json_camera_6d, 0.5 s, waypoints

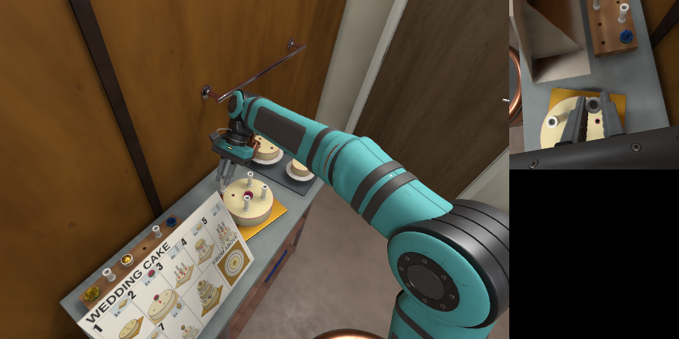R -95 29 783, -32 89 33, -84 -43 32, 18. Camera 763, 6 -69 -72
{"arm": {"position": [-0.095, 0.029, 0.783], "rotation": [-0.426, 0.176, -0.887, -0.844, -0.430, 0.320], "gripper": 0.018}}

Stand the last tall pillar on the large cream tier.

{"arm": {"position": [-0.067, 0.026, 0.818], "rotation": [-0.459, 0.158, -0.874, -0.827, -0.437, 0.354], "gripper": 0.013}}
